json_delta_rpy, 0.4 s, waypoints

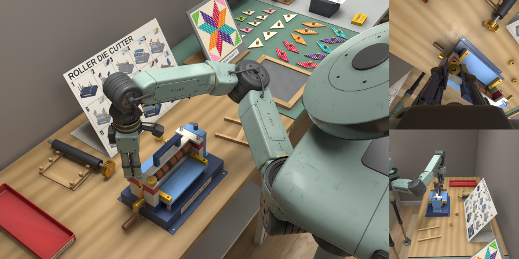R 623 82 180, 0 0 -100, 62 -78 0, 25. Base. Camera 59 607 1022, 42 -60 -68, -81 -58 1

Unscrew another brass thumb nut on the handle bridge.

{"arm": {"position": {"x": -0.8, "y": -0.8, "z": 2.0}, "rotation": {"roll": 0.0, "pitch": 0.1, "yaw": -0.1}, "grip": 0.34}, "base": {"forward": 0.0, "left": 0.4, "turn_left": 0.0}}
